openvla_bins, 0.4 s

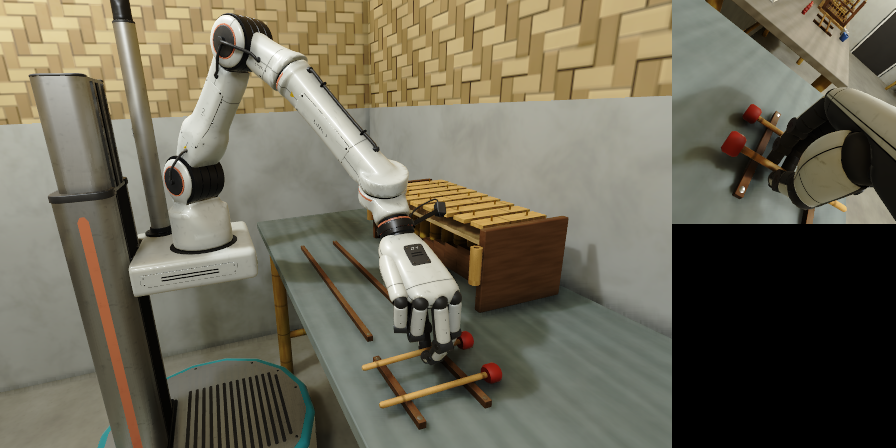R 158 208 652, 4 96 29, 32 26 -91, 3, tips 21 55 176, 34 79 178, 9 80 178, -14 59 81, -30 59 74. Base. Camera 434, -4 -96 -29

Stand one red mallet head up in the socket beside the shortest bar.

132 90 125 136 136 108 0 128 128 128 128 128 128 128 128 128 128 129 126 128 128 127 128 128 128
